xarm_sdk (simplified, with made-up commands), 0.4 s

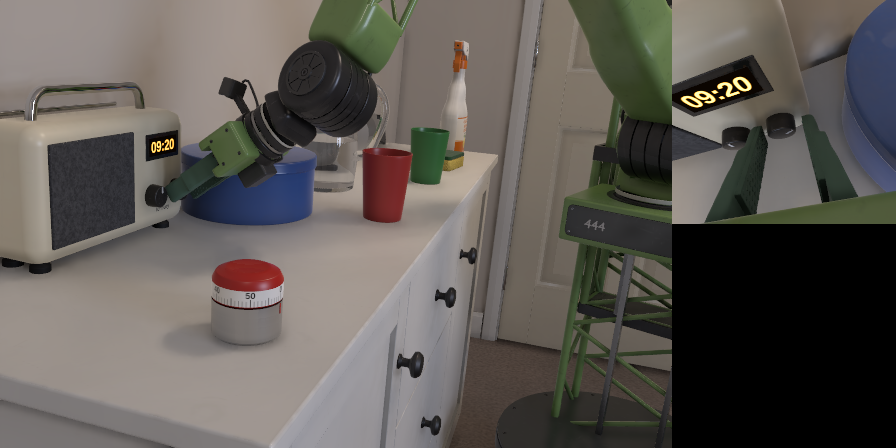R 838 -394 51, 27 -75 -61, -96 -28 -9, 37. Camera 1392 286 255, -76 -59 -26, -62 78 6
arm.set_servo_cartesian([838.4, -394.4, 51.1, -172.0, -52.2, -80.0])
arm.set_gripper_position(299)

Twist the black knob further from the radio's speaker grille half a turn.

arm.set_servo_cartesian([835.6, -379.6, 61.9, -198.2, -51.1, -59.1])
